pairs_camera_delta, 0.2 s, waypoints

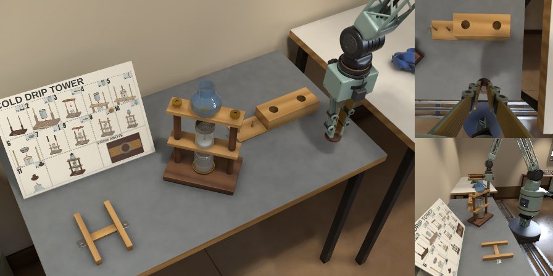R 391 -30 1605, -3 67 74, 92 -27 27, 20. Base. Camera 1275, 3 -67 -74

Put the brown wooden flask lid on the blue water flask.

position x=-42 y=-20 z=-34 rotation rx=-0.4 ry=-0.3 rz=+0.1 grip=-20 | base forward=+0 left=+0 turn_left=+0.0
